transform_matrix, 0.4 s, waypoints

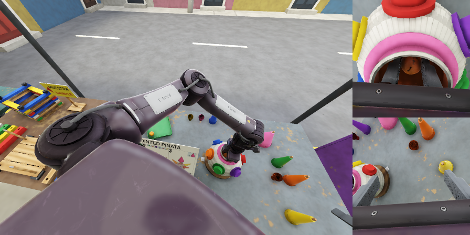R 398 -401 1089, 54 26 -80, -10 -92 -37, 110. L 460 -34 899, 0 0 -100, -92 -39 0, 33. Base. Head 40 54. Camera 112 43 1568, 45 38 -81, 64 -77 0
right matrix: 0.835 -0.103 0.541 0.398 -0.283 -0.923 0.262 -0.401 0.472 -0.372 -0.799 1.089; gripper: 0.110
left matrix: 0.395 -0.919 0.002 0.460 -0.919 -0.395 0.003 -0.034 -0.002 -0.003 -1.000 0.899; gripper: 0.033
base: 0.000 0.000 0.000
head: 0.694 0.936

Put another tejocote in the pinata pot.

right matrix: 0.835 -0.102 0.541 0.398 -0.282 -0.923 0.261 -0.401 0.473 -0.371 -0.799 1.089
left matrix: 0.397 -0.918 -0.001 0.460 -0.918 -0.397 -0.004 -0.034 0.004 0.003 -1.000 0.900; gripper: 0.048
base: 0.000 0.001 0.000
